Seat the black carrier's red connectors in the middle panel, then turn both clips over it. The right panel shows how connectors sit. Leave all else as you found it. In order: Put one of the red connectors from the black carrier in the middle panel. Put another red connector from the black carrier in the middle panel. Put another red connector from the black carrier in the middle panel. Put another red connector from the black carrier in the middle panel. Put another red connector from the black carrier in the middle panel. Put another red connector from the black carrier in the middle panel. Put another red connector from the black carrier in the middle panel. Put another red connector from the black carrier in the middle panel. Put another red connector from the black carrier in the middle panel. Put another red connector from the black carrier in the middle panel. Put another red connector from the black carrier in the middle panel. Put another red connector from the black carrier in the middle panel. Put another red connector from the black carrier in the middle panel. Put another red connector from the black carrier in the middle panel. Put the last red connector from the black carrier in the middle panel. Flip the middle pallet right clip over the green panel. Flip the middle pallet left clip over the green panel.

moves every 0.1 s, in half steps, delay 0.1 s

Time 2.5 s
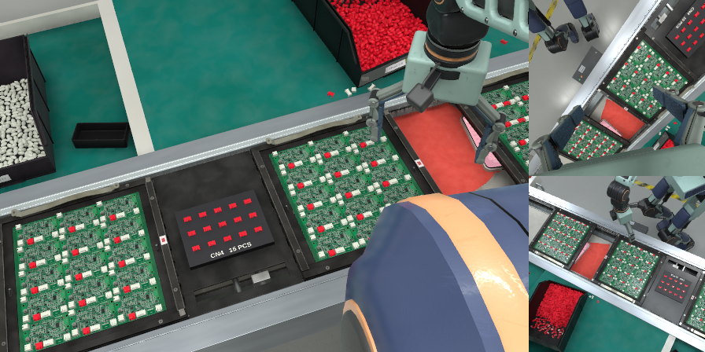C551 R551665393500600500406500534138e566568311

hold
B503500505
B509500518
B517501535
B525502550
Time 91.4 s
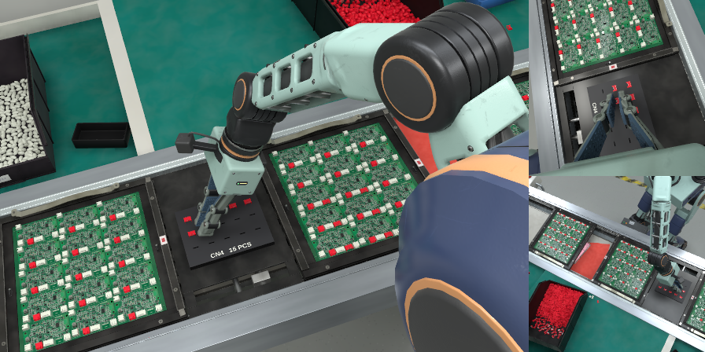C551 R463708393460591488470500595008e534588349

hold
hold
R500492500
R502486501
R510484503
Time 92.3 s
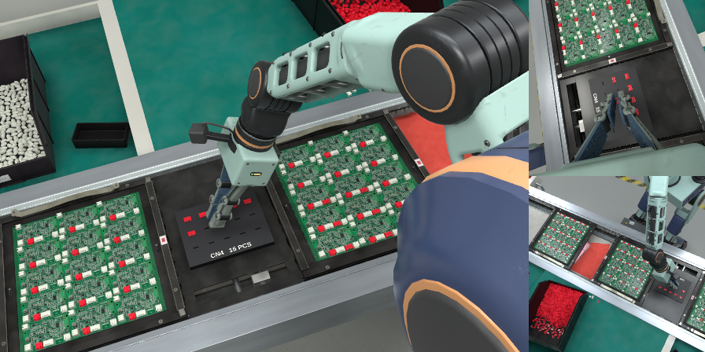C551 R473704396460591488470500595008e540585349

R595498527
R600500530498500504500
R600500530e546492512
R600500530499500502500e542494511
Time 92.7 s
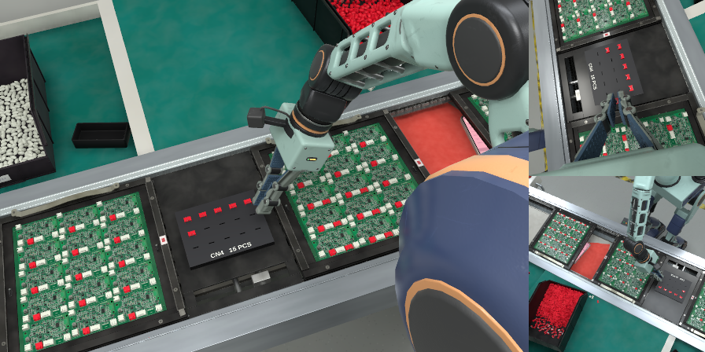C551 R494704401457589487470500595008e551582352

R600500530499500502500
R603500529498500504500
R601502528
R598500529499498502500
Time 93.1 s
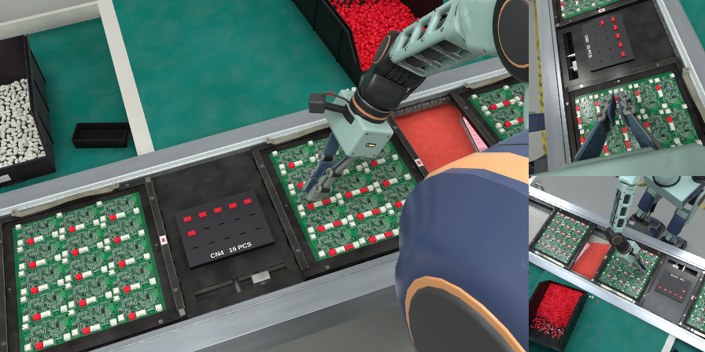C551 R516704407455588486470500595008e562582355

R599500531499498502500
R600500530498500504500
R598502529
R589504526499500502500
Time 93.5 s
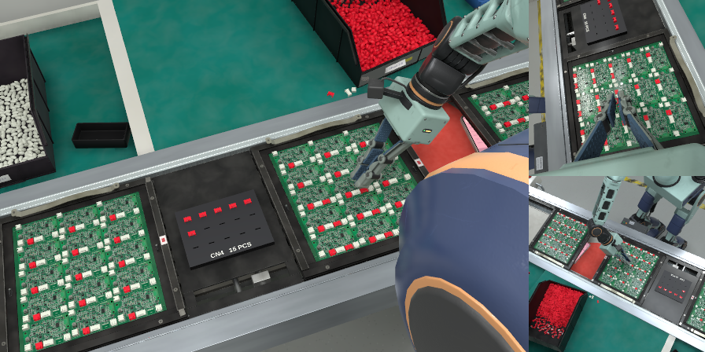C551 R538704413453587485470500595008e572584358

R574508522499500502500
R550514516
R534516512
R519516506500500500500
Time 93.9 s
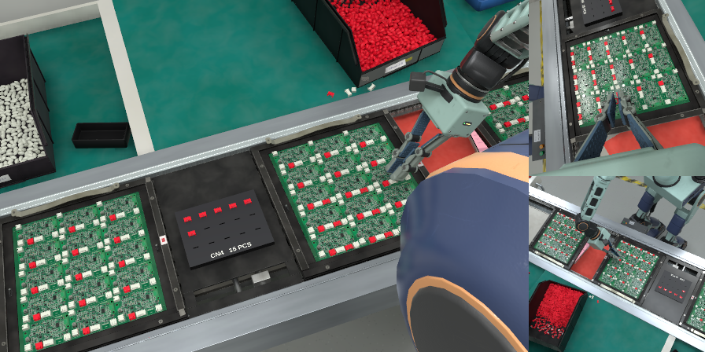C551 R550707417452586485470500595008e578588362

R510514503
hold
hold
hold
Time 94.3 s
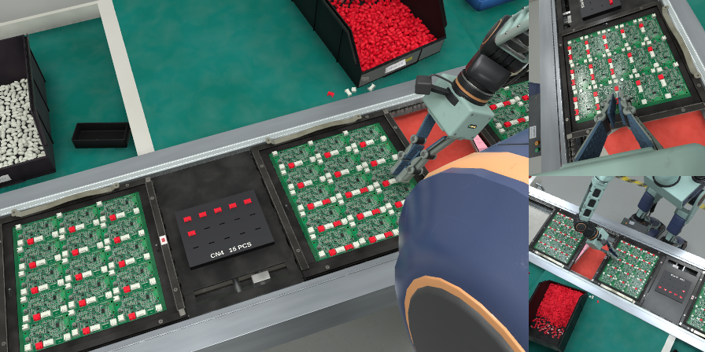C551 R552708417452586485470500595008e579589363

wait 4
R502504501
R503508504
R501508503
R500504500
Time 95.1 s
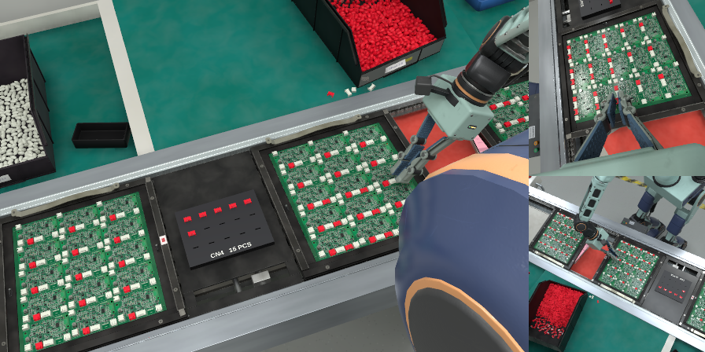C551 R552709418452586485470500595008e579590364

R499502502
R498502504
R499502506
hold
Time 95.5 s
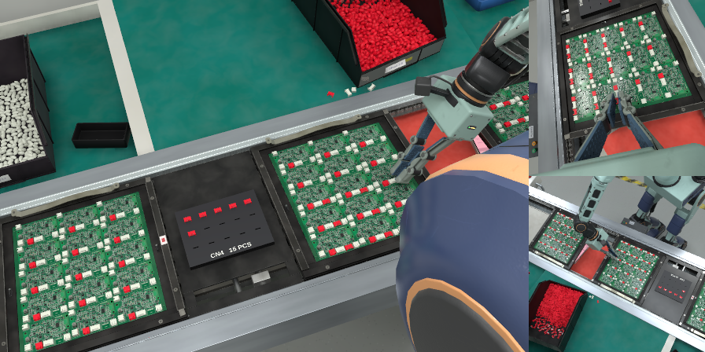C551 R552710418452586485470500595008e579590364

R500504500
R501502498
R501502494
hold
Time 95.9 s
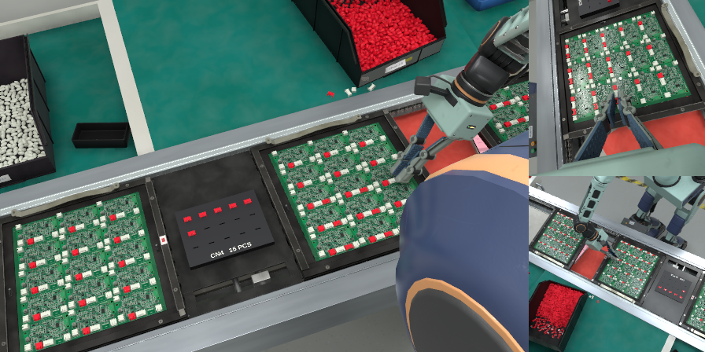C551 R552710418452586485470500595008e579590364

R504502497
R504502502
hold
R502502501501500498500
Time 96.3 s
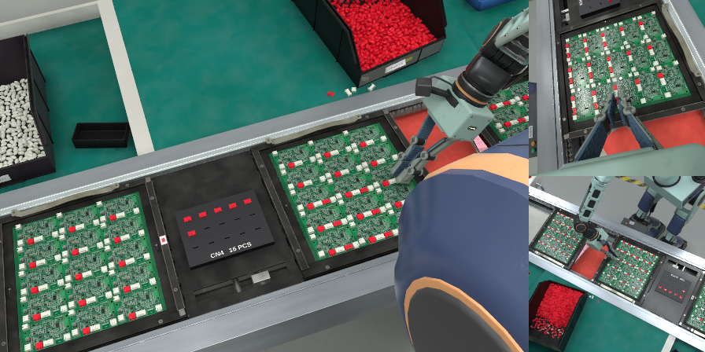C551 R552710418452586485470500595008e579590364

R500502500
hold
hold
hold
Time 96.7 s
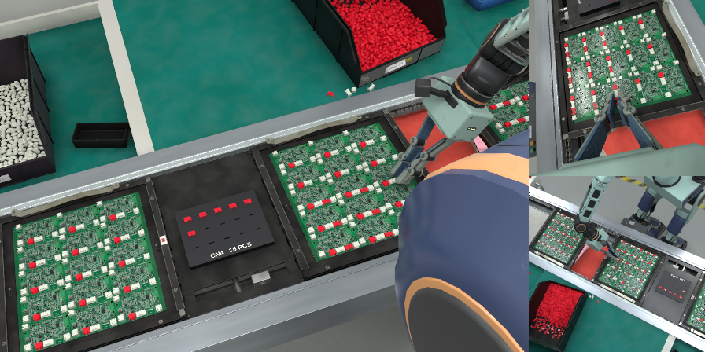C551 R552710418452587485470500595008e579590364

R500500500501500494500
R498502499504502489500
R496502498504500489500
R496502498502500492500
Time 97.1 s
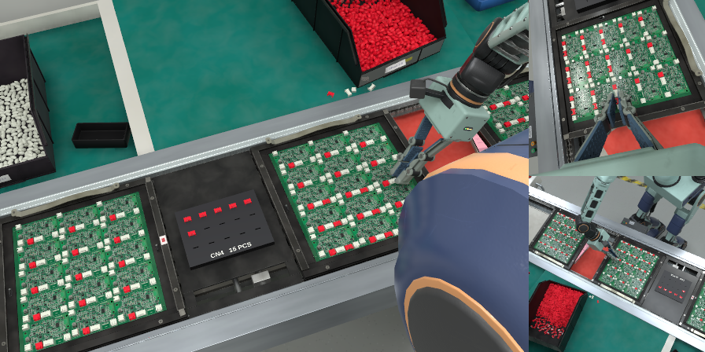C551 R552710418458590487470499595008e576588362

R498502499500500496500
hold
hold
R500500500
R500500500500500500510
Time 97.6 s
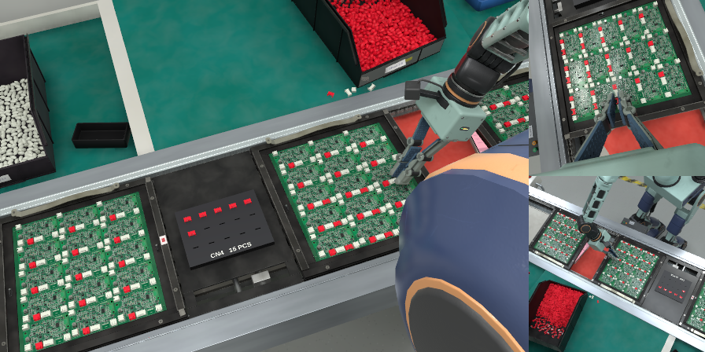C551 R552710418460591487470500595008e575588362

hold
hold
hold
hold
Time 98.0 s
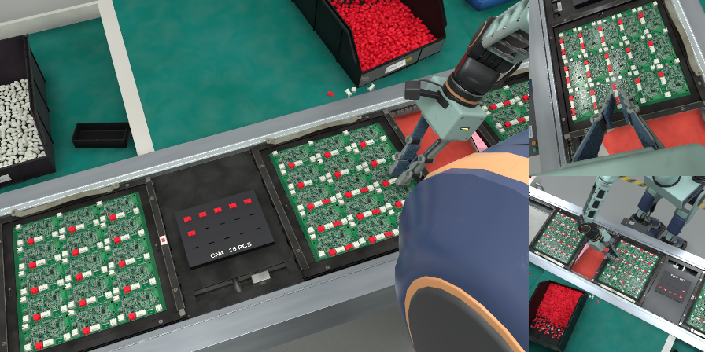C551 R552710418460591488470500595017e575588362

R501498498
R501494498
hold
hold
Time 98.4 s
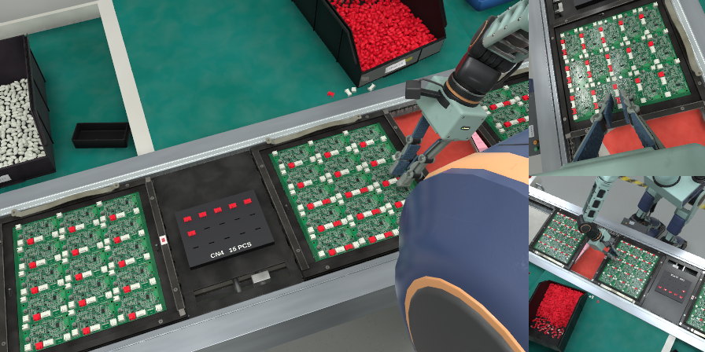C551 R552710418460591488470500595018e575587361

hold
R489488499500500500504
R476474494
R453472486
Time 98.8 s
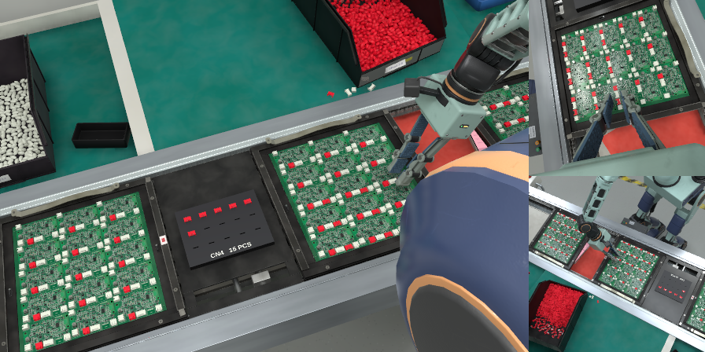C551 R549707417460591488470500595022e573585360

R435478481
R418488476
R410496473
R404500471
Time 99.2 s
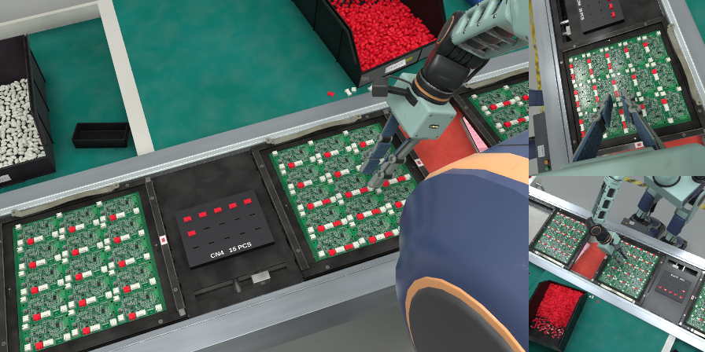C551 R533704412460591488470500595022e566582356

R403500470
R404498471
R403500472
R405500473500500500500
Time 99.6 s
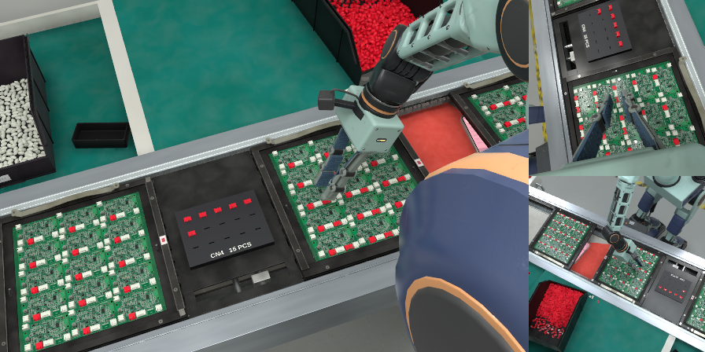C551 R512704406460591488470500595022e558581353

R403500470
R404500471
R403500472
R403500472
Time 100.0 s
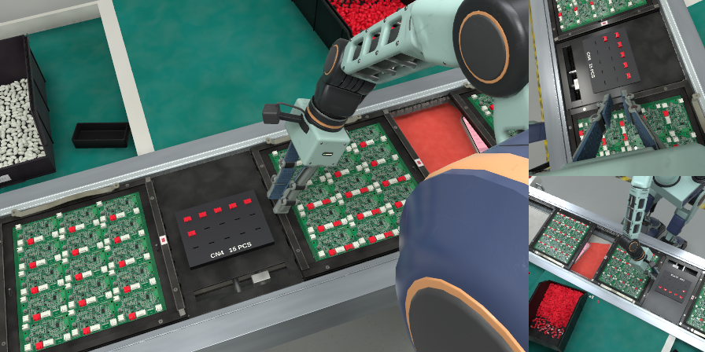C551 R490704401460591487470500595022e548582351

R403500470500500500500
R404500471
R406500472
R418500476
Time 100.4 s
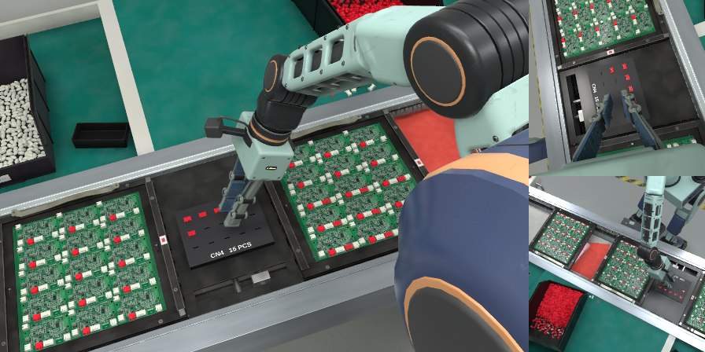C551 R469704394460591487470500595022e537585348

R429502480
R449504486
R466508491
R482508495
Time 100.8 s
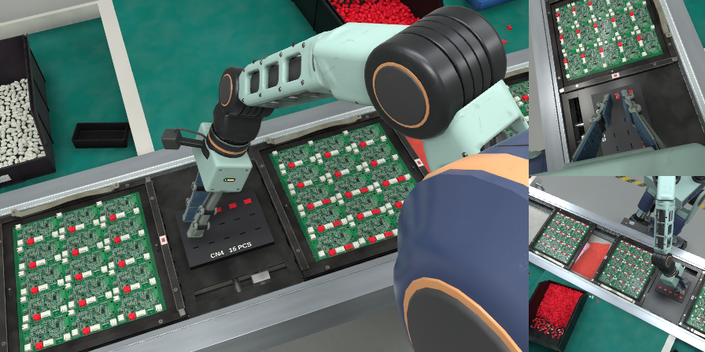C551 R457705391461591487470500595022e531588347

R492506498
hold
hold
R500500500
hold
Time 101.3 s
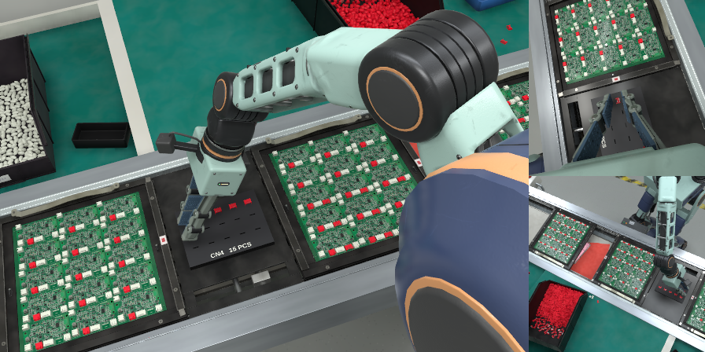C551 R456706391460591487470500595022e530589347

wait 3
R501508498501500498492
R501514498
R501514498500500500500
R500508500
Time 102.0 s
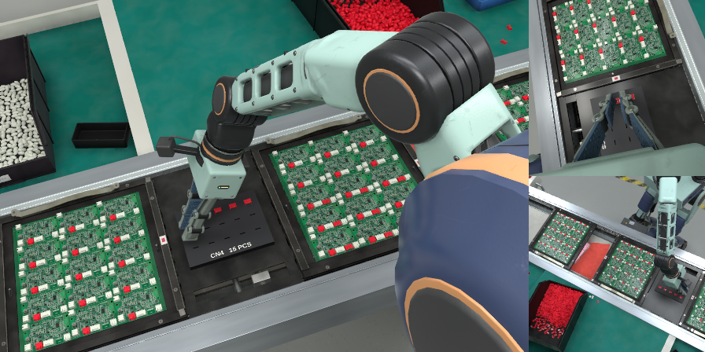C551 R456708390461591488470500595014e530590348

hold
hold
R500500500500500500492
hold
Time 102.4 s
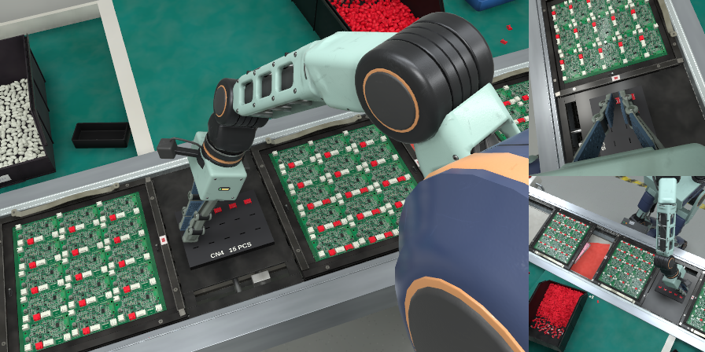C551 R456708391460591488470500595014e530590348

hold
hold
hold
hold
R500492500
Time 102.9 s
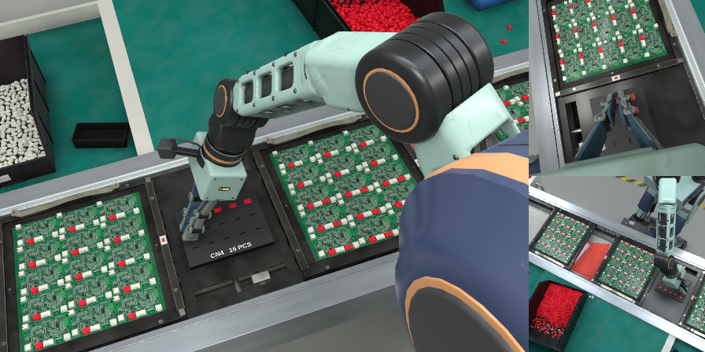C551 R456708390460591488470500595008e530590348

R502484501
R509482505
R519486511
R539490521499500502500
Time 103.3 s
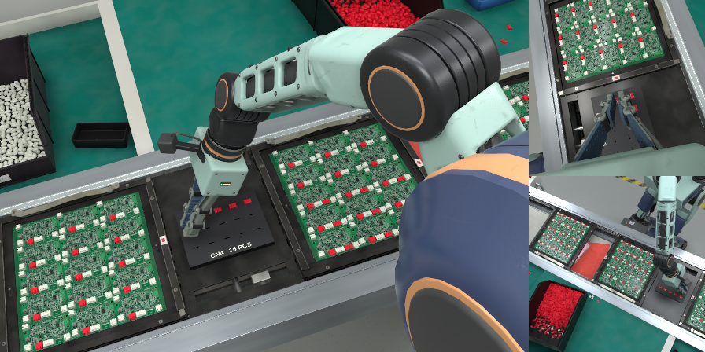C551 R458705391460591488470500595008e531588347

R557492529498500504500
R574496536498500504500
R580498541498500504500
R585500544498500504500
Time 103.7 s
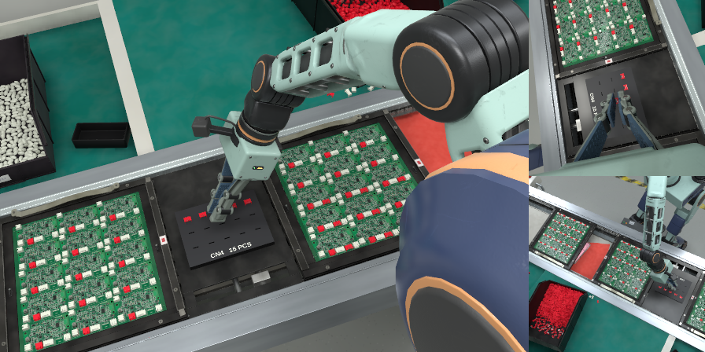C551 R473704399458590487470500596008e541586351

R583500543500500504500
R585500544498500504500
R583500543498500504500
R587502545498500504500
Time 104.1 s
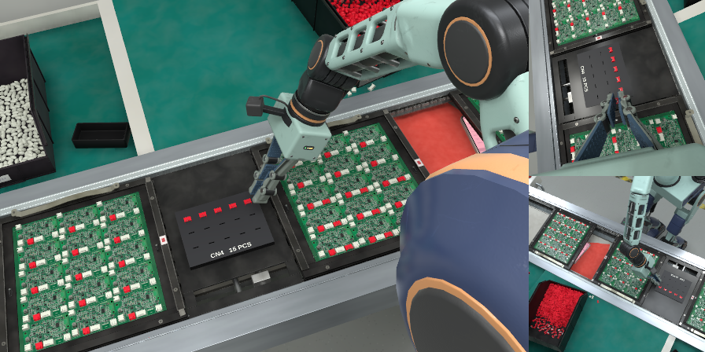C551 R492704408455588486470500596008e551586356

R584502542498500504500
R575504538498500504500
R560508533498500504500
R546512525
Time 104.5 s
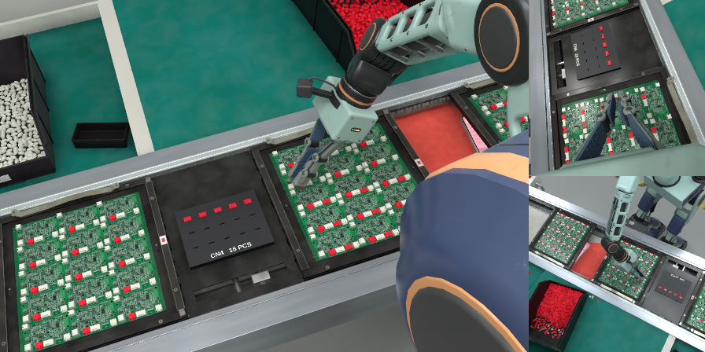C551 R508705416452587485470500596008e560588361

R530516516
R517516507
R507514504
hold
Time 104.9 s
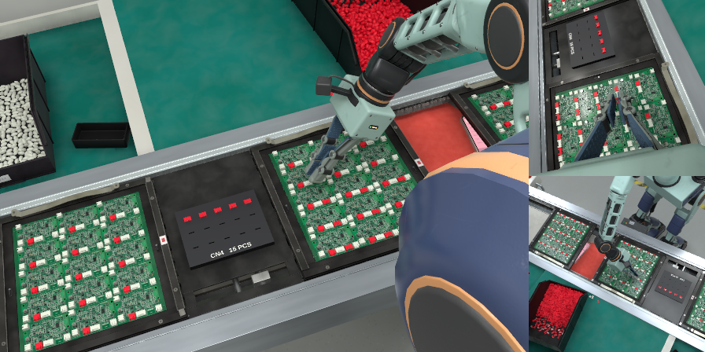C551 R513708418452587485470500596008e562591363

R500502500
hold
hold
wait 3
R500504500
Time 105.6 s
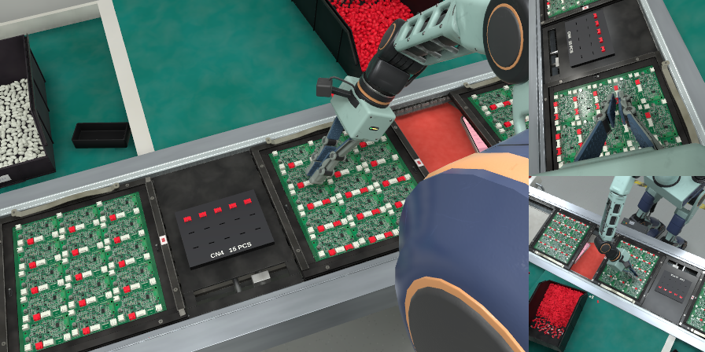C551 R513708418452587485470500596008e561591363

R500508500
R500508500
R499506502
hold
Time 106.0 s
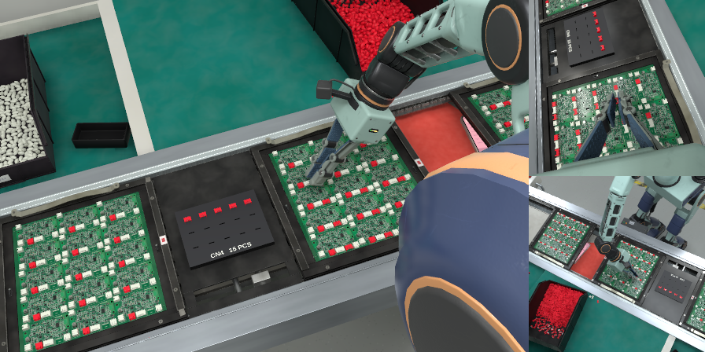C551 R513710418452587485470500596008e561592364

R498502504
R499502506
R499502506
R499502502
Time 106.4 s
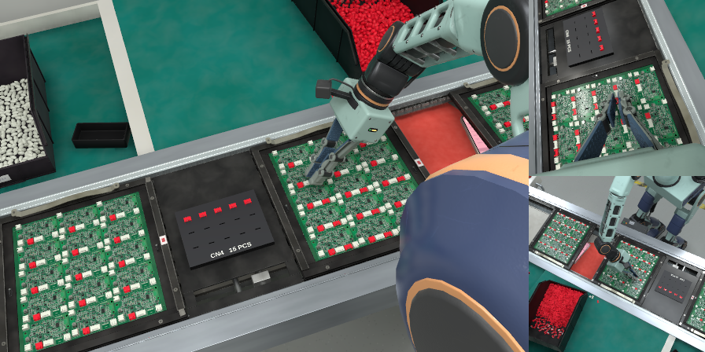C551 R513710419452587485470501596008e561592365

R499500497
R500500496
R503500495
R504500500
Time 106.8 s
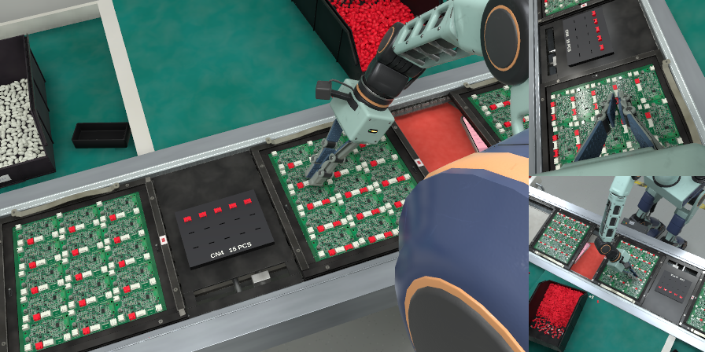C551 R513710419452587485471500596008e561592364

R505500503
R504502502
R500502500
R500502500501500498500
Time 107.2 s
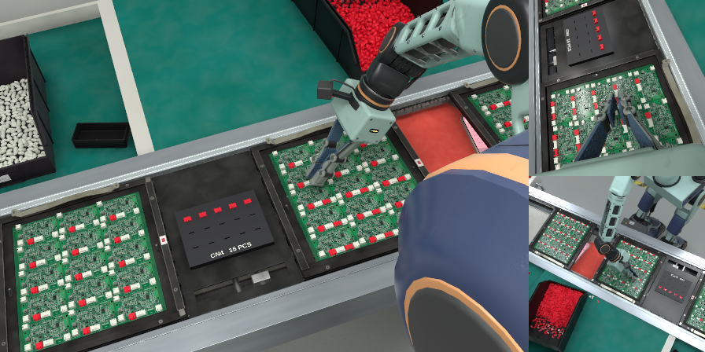C551 R513710419452587485470500596008e562592364

hold
hold
R500502500503500495500
R497502501503500490500
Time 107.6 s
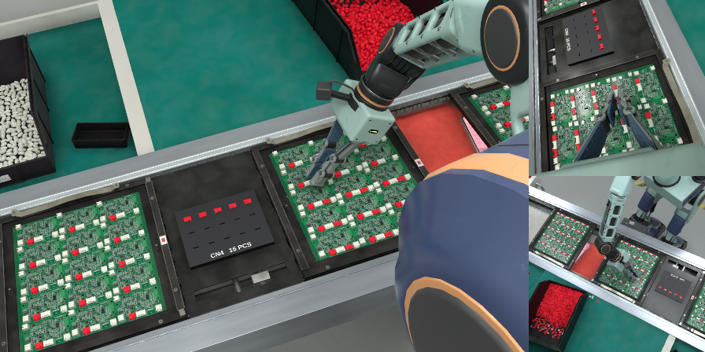C551 R513710419454588486470500595008e561592364

R496502500504500489500
R496502498502500492500
hold
hold
